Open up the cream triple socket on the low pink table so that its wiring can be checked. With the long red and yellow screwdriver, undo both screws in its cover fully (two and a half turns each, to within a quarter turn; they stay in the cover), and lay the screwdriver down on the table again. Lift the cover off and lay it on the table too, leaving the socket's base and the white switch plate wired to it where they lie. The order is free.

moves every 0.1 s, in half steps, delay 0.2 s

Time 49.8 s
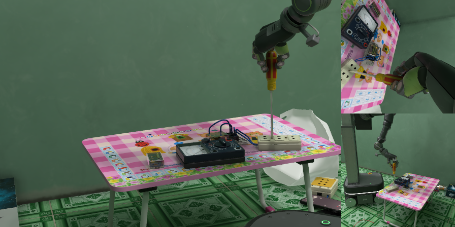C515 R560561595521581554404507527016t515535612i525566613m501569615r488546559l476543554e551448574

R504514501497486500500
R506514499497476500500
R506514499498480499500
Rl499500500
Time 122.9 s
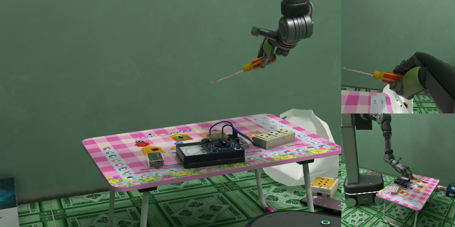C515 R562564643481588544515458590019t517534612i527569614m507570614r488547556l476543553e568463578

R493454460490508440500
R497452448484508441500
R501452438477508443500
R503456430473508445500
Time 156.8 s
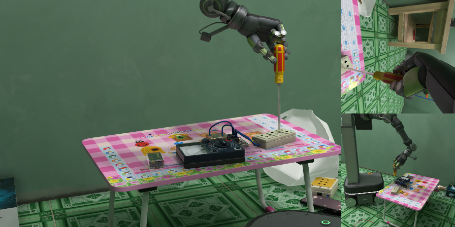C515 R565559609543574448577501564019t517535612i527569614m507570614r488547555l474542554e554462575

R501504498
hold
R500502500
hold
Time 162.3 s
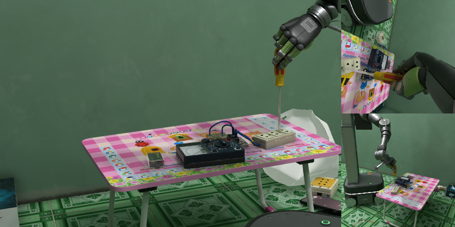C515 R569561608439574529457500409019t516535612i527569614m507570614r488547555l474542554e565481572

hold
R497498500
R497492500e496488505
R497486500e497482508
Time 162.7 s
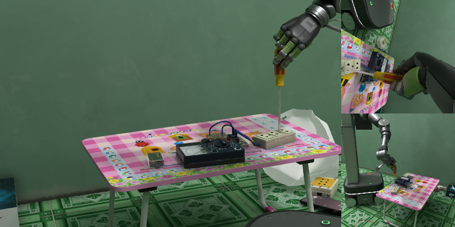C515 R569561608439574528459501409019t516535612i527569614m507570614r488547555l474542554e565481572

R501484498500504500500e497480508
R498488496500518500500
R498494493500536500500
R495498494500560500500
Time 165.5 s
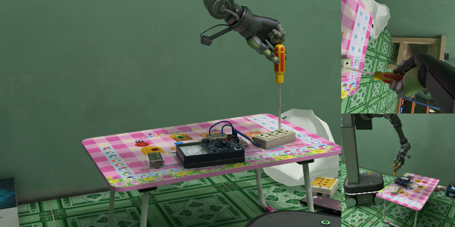C515 R565559608559574468547501588019t517535612i527569614m507570614r488547555l474542554e555454576

R498502499501496498500
R496506499501492498500
R496506499500492500500
hold
R501502498
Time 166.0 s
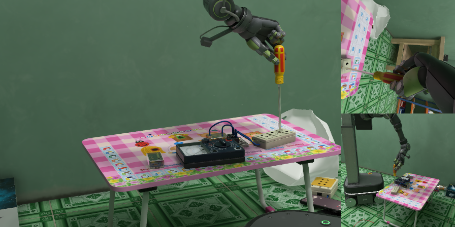C515 R565560608561574470544500590019t517535612i527569614m507570614r488547555l474542554e554454575

R501502498
hold
hold
hold
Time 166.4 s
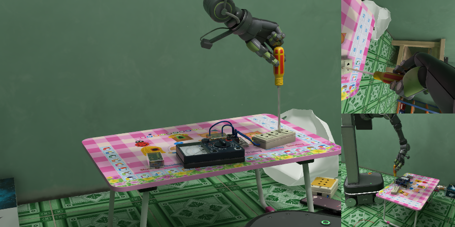C515 R565560608561574471543500590019t517535612i527569614m507570614r488547555l474542554e554455575

R500498500
R498494499
hold
R498496496500502500500
hold
R498500499
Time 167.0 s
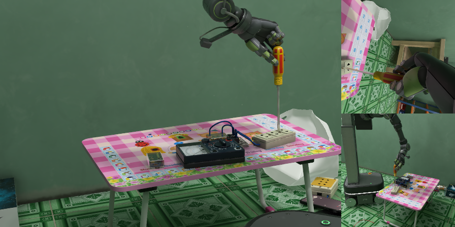C515 R565560608561574471543501590019t517535612i527569614m507570614r488547555l474542554e554454575

R500502500
R500504500
hold
hold
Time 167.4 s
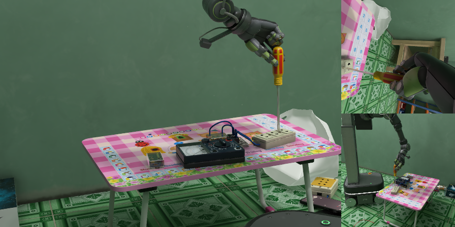C515 R565560608560574470544501590019t517535612i527569614m507570614r488547555l474542554e554455575

hold
R500496497
R500494497
R501494498
R503496500
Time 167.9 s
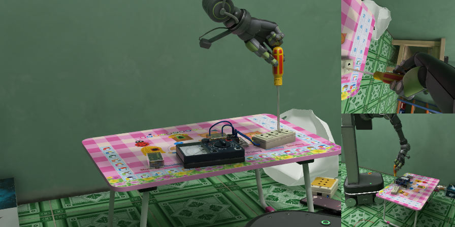C515 R564560608560574470544501590019t517535612i527569614m507570614r488547555l474542554e554455575

R504498498
R503500500
R501502498
hold
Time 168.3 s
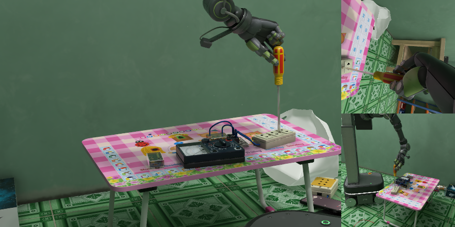C515 R565560608560574470544501590019t517535612i527569614m507570614r488547555l474542554e554454575

R498502499
hold
R500498500500498500500
R501498498
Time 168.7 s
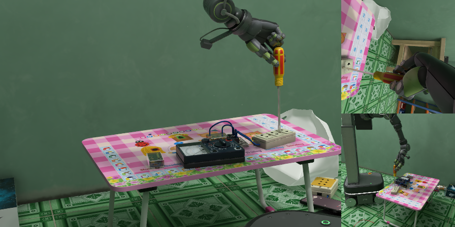C515 R565560608560574470544501590019t517535612i527569614m507570614r488547555l474542554e554455575

hold
hold
hold
R500504497502484501500
R499506494502464501500
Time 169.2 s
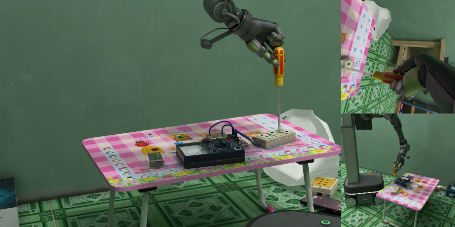C515 R565560608561574471543501590019t517535612i527569614m507570614r488547555l474542554e554455575

R498506489500440500500
R502506487500424500500
R505506486499416502500
R507504488497416500500
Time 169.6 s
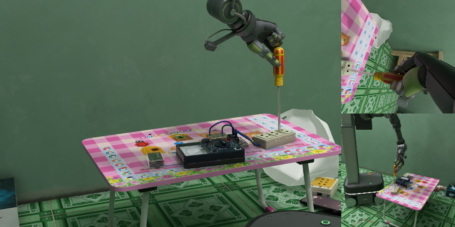C515 R565561608567574491514500599019t516535612i527569614m507570614r488547555l474542554e551450574

R507504488497414500500
R508506489497414500500e502510501
R508506489497414500500e506516505
R510506490497414500500e512526507
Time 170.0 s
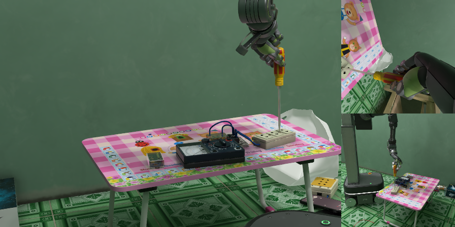C515 R566561607561574529456500590019t516535612i527569614m507570614r488547555l474542554e548448573

R510506490497412500500e506534505
R512506491497414500500
R511506496498414499500
R512506497498414499500
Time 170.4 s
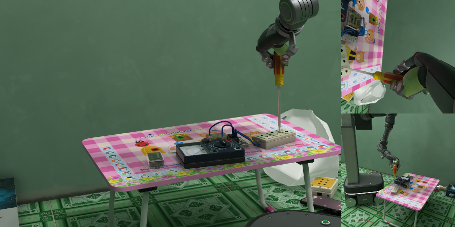C515 R566561606533574558413501549019t516535612i527569614m507570614r488547555l474542554e549454574

R512506497498414499500
R511506498498414499500
R510506503498412499500
R511506506497412498500
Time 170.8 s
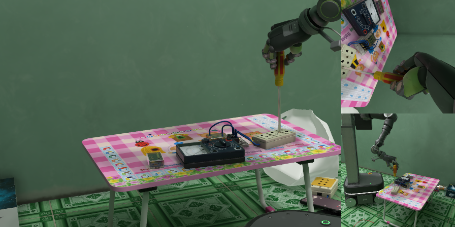C515 R567561606495574567400501491019t516535612i527569614m507570614r488547555l474542554e551465574

R509506504497414498500
R508506506498414499500
R505506506500414497500
R505506506502414497500
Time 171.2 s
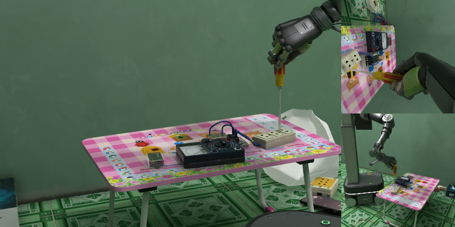C515 R568561607458575552423501436019t516535612i527569614m507570614r488547555l474542554e558476573

R500506497506414495500
R497506488510416493500
R493506482512430494500
R495506484512448494500
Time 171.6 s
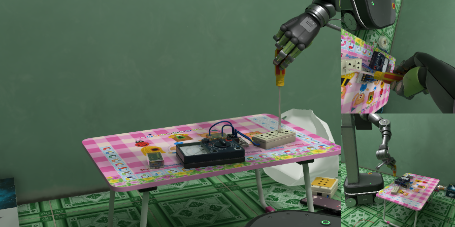C515 R569561607437575521473504404019t516535612i527569614m507570614r488547555l474542554e564482571

R497506490508470496500e484496498
hold
hold
hold
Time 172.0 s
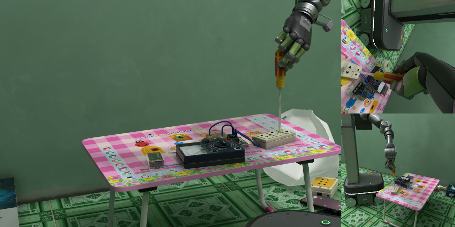C515 R568561604435576506504511401019t516535612i527569614m507570614r488547555l474542554e561482571

R497498498
R497490498
R496480499e490476507
R498470499e489466512
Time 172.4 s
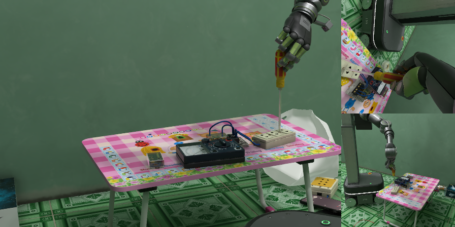C515 R568561604435576505505511401019t517535612i527569614m507570614r488547555l474542554e559481571

R501466498e490466513
R500470497e490474507
R500480497
hold
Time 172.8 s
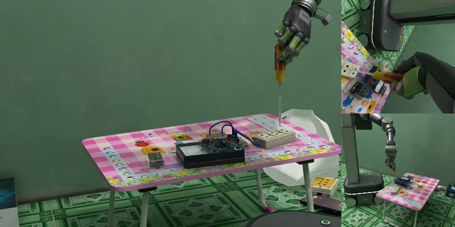C515 R568555604435576506505511401019t517535612i527569614m507570614r488547555l474542554e557475573

hold
R500498500
hold
R498486499498502499500
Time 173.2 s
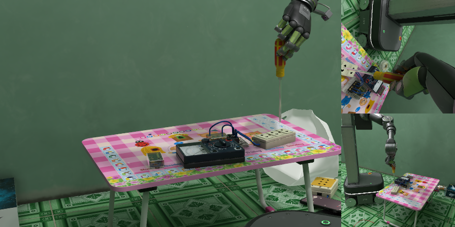C515 R568554604435576505505511401019t517535612i527569614m507570614r488547555l474542554e556474573

R497462498497508498500e491462508
R490454500489522494500e498440513
R481466498477542490500e515440516
R476484499468556489500e519466512
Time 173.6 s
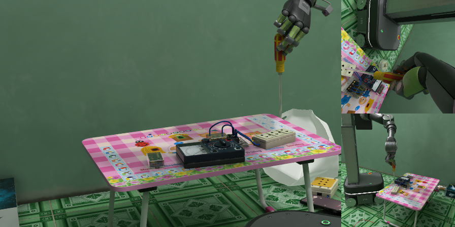C515 R567548604437578508498508400019t517535612i527569614m507570614r488547555l474542554e555467574

R473492500465562487500e511482506
R472496501465564487500
R470498503465564487500
R474504505466562489500
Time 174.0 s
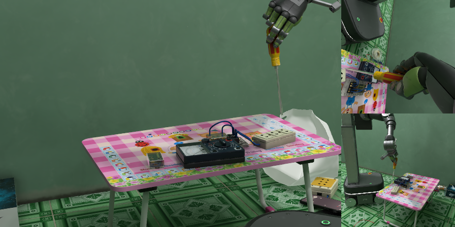C515 R562546604449585512457488410019t517535612i527569614m507570614r488547555l474542554e557462576

R476514512465562494500
R476522519464564498500
R478528523464564501500
R478530523463564503500
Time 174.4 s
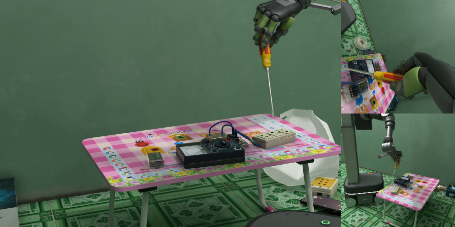C515 R557549607459590510423471443019t517535612i527569614m507570614r488547555l474542554e560462576

R477528525463562503500
R480528527463562503500
R486528532465562507500
R495530536466562509500
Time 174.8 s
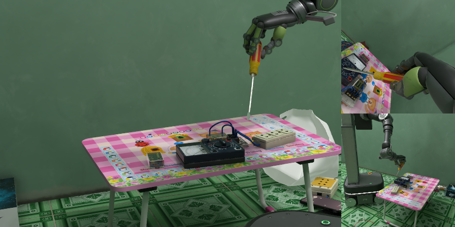C515 R552556612460592504409461491019t517535612i527569614m507570614r488547555l474542554e565466577

R500530540468564513500
R503528542468564516500
R505528544468562516500
R508528543468562516500
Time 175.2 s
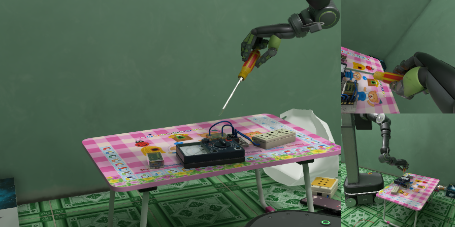C515 R552562620453588501420456540019t517535612i527569614m507570614r488547555l474542554e571473576

R512528544470562517500
R521528543472564521500
R533526539474564525500
R541524538475564527500
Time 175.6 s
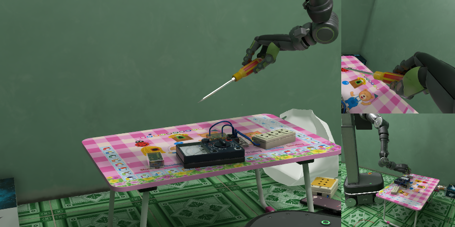C515 R554568630442582505452461578019t517535612i527569614m507570614r488547555l474542554e574479573

R543522539477562528500
R538522536478558526500
R535520531482552521500
R528514523487542518500
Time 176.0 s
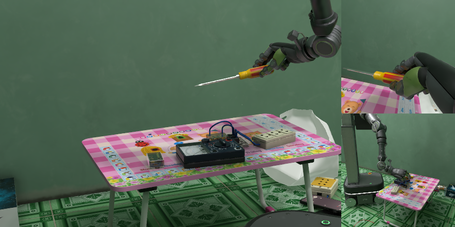C515 R562572638432571519497471596019t517535612i527569614m507570614r488547555l474542554e577485570

R520510517490530513500
R510506510494518508500
R503502502496508502500
hold
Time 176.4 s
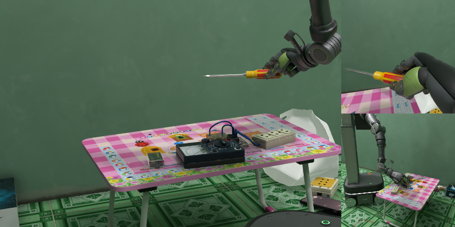C515 R567575643431566530522480596019t517535612i527569614m507570614r488547555l474542554e577488569

hold
hold
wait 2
R500504500e500510500
R500518500e500522500
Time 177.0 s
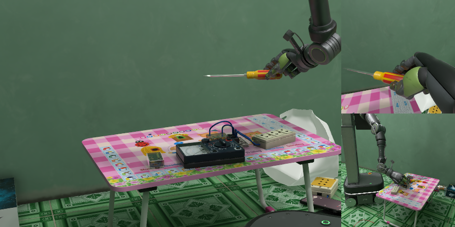C515 R567575643431566530523481595019t517535612i527569614m507570614r488547555l474542554e577487569

R500534497e500538500
R500546497e502552494
R498552499e502562487
R500548500e503558490
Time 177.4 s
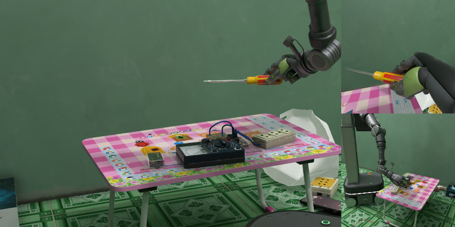C515 R567582643431566530523481595019t517535612i527569614m507570614r488547555l474542554e577494568

R500542500e501548496
R500538500e500544500
R498536499e499540502
R498536499e500540500
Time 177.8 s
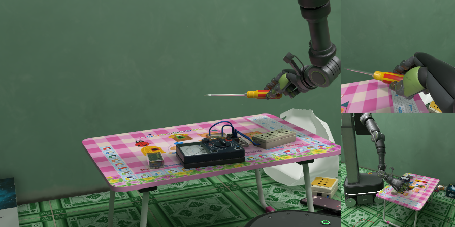C515 R567592643431566530523481595019t517535612i527569614m507570614r488547555l474542554e577505567

R500536500e501542498
R501538498e501542498
R500538497e502540501
R500536497e500538503
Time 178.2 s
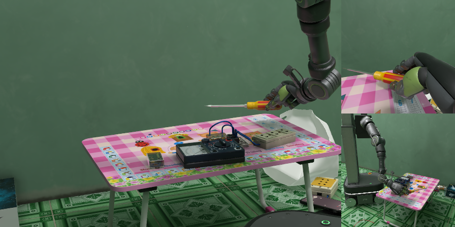C515 R567600643431566530523481595019t517535612i527569614m507570614r488547555l474542554e577513567

R500534500e500538503
R500528500e498528509
R500516500e499514512
hold
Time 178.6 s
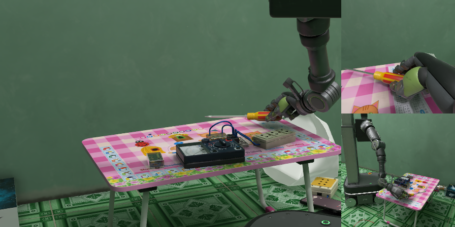C515 R567607643431566530523481595019t517535612i527569614m507570614r488547555l474542554e577520568

hold
R500498497
hold
hold
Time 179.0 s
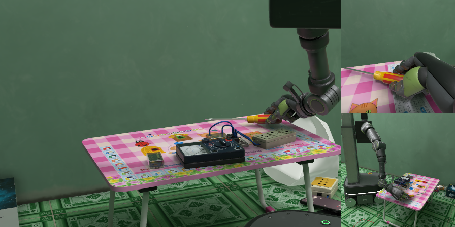C515 R567608643431566530523481595019t517535612i527569614m507570614r488547555l474542554e577520569

hold
R497502498500502503500
R498506496
R498508496
R500508500
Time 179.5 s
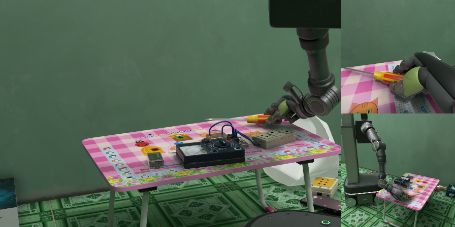C515 R566609643431565530524481595019t517535612i527569614m507570614r488547555l474542554e577521568

R500508500
R501508498
R501508498
R498496499
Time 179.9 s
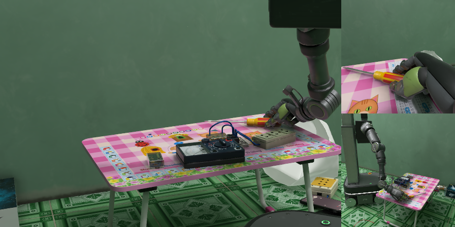C515 R567610643430565530524481595019t517535612i527569614m507570614r488547555l474542554e578524566

hold
hold
hold
hold
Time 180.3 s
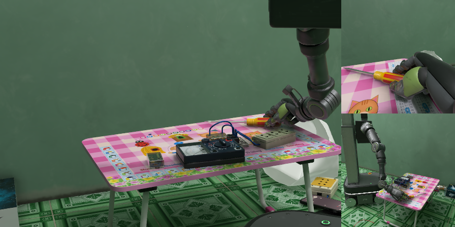C515 R566610643431565530524481595019t517535612i527569614m507570614r488547555l474542554e577523567

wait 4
Rt503518493i498490498m500491497
Rt501500500i500499500m500499500
Rt500499500i500501500m500501500
Rt500499500i500502500m500502500
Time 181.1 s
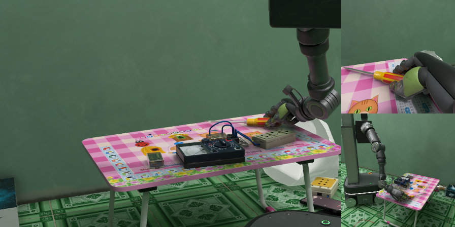C515 R566610643431565530524481595021t517533613i527570614m507570614r488547555l474542554e577523567

Rt500499499i500502500m500502500
Rt500499499i500504500m500503500
Rt500490500i500511500m500508500r500500502l500500501
Rt499487501i500514500r500499503l500501502
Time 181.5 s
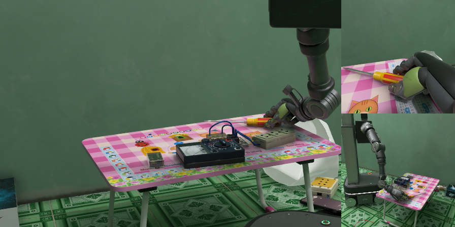C515 R566610643431565530524481595025t517531612i527570614m507573614r488547555l474542554e577523567

Rt499491501i499510500r500498504l500501502
Ri499504500r500499505l500501502
Rt499497500i499499500l500501502
Rr500501504
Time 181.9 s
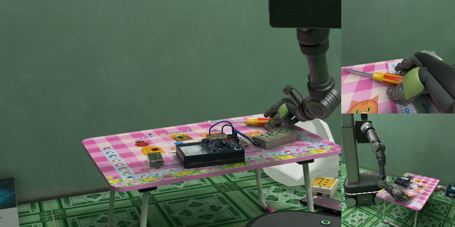C515 R566610643431565530524481595043t517522613i526581614m507580614r488546560l474543556e577523567

Rt498497501
Rt498497501
hold
Rt498496500
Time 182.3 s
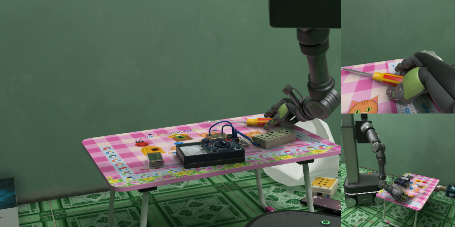C515 R567610643431565530524481595043t517521613i525580614m507580614r488547564l474544558e577523567

Rt497496500
hold
R500500497
Rt497496500
hold
R498496499t497492500i500503500m500503500
R500476500t497485500i500509499m500509500
R498454499501500498500t497482499i500510498m500510500
R492436494503496492500t500491500
R485434486504492485500t502500500e533398537
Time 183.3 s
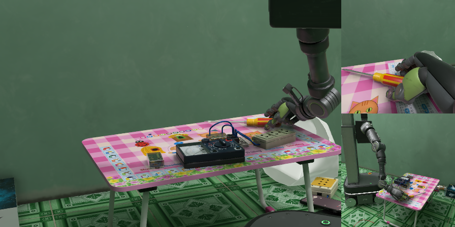C515 R567607643431566530524481595058t515511614i525585613m507586614r488547564l474544558e577517571

R480434483504490481500e549398524
R475448477505488476500
R469466467507484470500t501502500
R463480463507482468500e522450501
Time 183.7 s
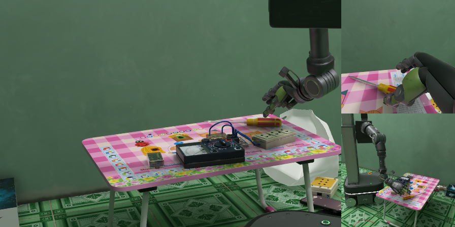C515 R564595640437572529518476596065t516507613i525587613m507591614r488547564l474544558e585497576

R461484456506480462500t500501500
R460484450506478452500
R466486442506474445500e412442512
R474490438504474441500
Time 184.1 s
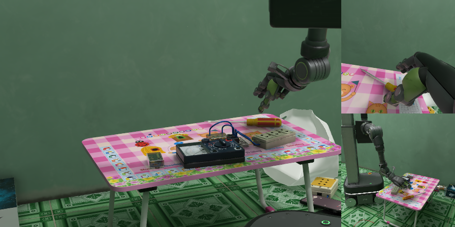C515 R557591632454585526499471596064t516509613i525587613m507591614r488547564l474544558e585487577

R480496433503474440500
R488500429500474440500
R499506424497472440500
R506514422494472441500
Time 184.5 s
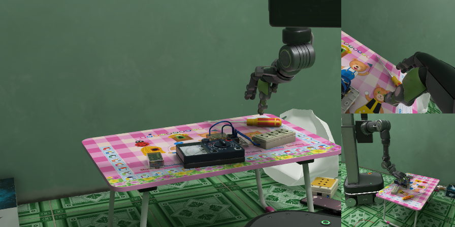C515 R553590619487597522470475592064t516509613i525587613m507591614r488547564l474544558e565476577

R510518430494476448500
R509516444495482459500
R507510463496488472500
R503504482
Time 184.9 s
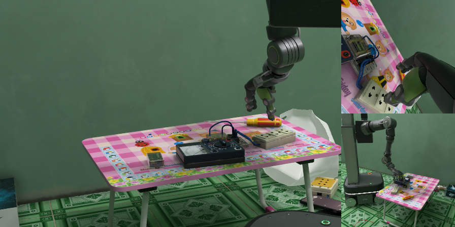C515 R555593604521596520448494585064t516509613i525587613m507591614r488547564l474544558e548475572

hold
hold
hold
hold
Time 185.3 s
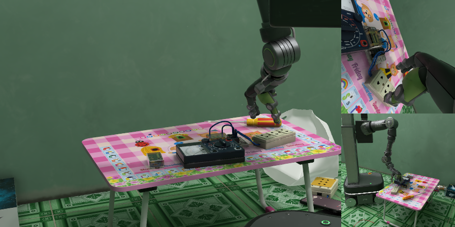C515 R556594601529594519445500583064t516509613i525587613m507591614r488547564l474544558e545475571

hold
R498500499
hold
R498500499
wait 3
R500510500t500502500i500502500m500499500
R500526500
R500544500
R501552498
